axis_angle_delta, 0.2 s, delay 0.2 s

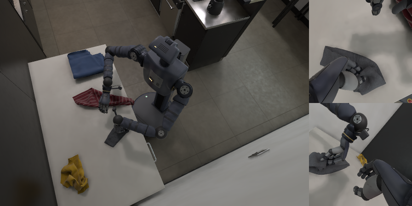R 485 -157 875, 40 31 -86, 69 52 51, 30, tips 15 24 124, 21 69 125, 4 69 125, -13 70 122, -28 72 109. L 466 14 806, -56 25 -79, -71 33 62, 0, tips 20 -45 122, 21 -62 127, 3 -57 126, -12 -51 122, -27 -53 109. Base. Camera 740 382 2252, -38 -20 -90, -67 74 11

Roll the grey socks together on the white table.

right position: 0.1 0.0 0.0; rotation: -0.01 1.00 0.02 0.1; gripper: 3.0; thumb: 0.0 0.0 0.0; index: 0.0 0.0 0.0; middle: 0.0 0.0 0.0; ring: 0.0 0.0 0.0; little: 0.0 0.0 0.0
left position: 0.0 0.0 0.0; rotation: 0.97 -0.25 0.01 0.2; thumb: 0.2 -3.4 -2.2; index: -0.1 2.9 -1.3; middle: 0.1 1.2 -0.7; ring: 0.0 -0.1 0.0; little: 0.0 0.0 0.0
base: 0.0 0.0 0.0
